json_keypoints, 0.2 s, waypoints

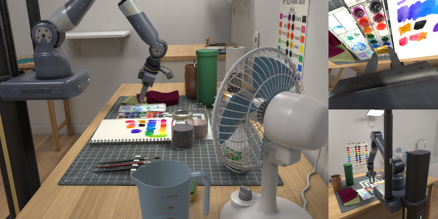R 420 57 109, -37 9 -92, 7 -99 -13, 33. Base. Camera 634 -1318 488, -8 95 -31, 100 7 -4
{"arm": {"points": [464.8, 45.5, 220.4, 418.5, 83.1, 112.9, 422.3, 30.5, 106.0]}, "base": [0.0, 0.0, 0.000]}

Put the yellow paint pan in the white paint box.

{"arm": {"points": [468.5, 43.1, 213.8, 422.3, 78.3, 106.1, 425.7, 30.5, 99.8]}}
